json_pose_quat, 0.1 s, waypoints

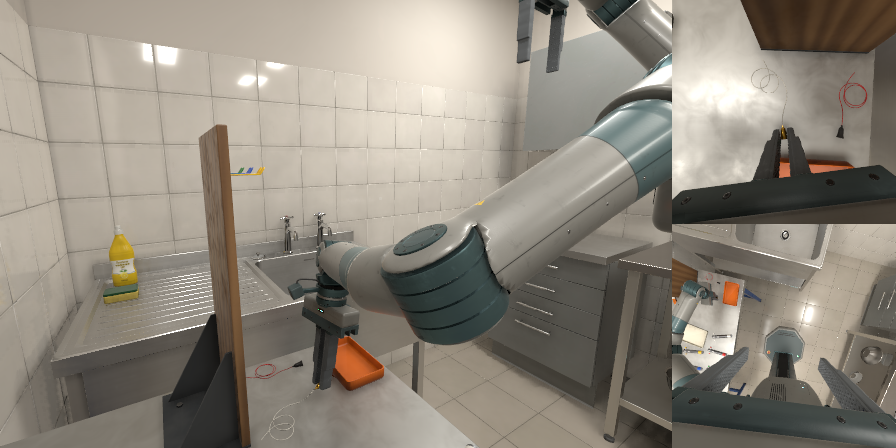R 359 54 697, 0 0 -100, 0 -100 0, 128. L 490 572 31, -2 17 -98, 99 12 0, 13. Camera -20 871 469, 82 -55 -18, -56 -83 -2
{"right": {"position": [0.359, 0.054, 0.697], "rotation": [0.000, 1.000, 0.000, -0.001], "gripper": 0.128}, "left": {"position": [0.490, 0.572, 0.031], "rotation": [0.066, -0.662, -0.744, -0.058], "gripper": 0.013}}

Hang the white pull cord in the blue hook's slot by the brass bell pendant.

{"right": {"rotation": [-0.001, 1.000, 0.000, -0.001]}, "left": {"position": [0.492, 0.573, 0.064], "gripper": 0.000}}
